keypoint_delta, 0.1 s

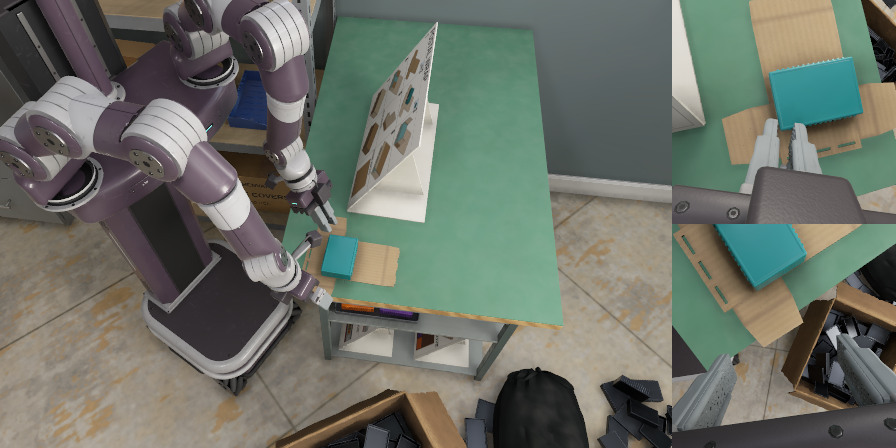R -84 965 489, 24 95 21, 83 -9 -54, 94. L -41 967 662, 38 89 -24, -54 0 -84, 14. Base. Camera 1035, -2 83 56, 100 2 0

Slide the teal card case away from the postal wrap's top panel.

R500500500499500499499500499 L499500499501500501501500501 B502485559
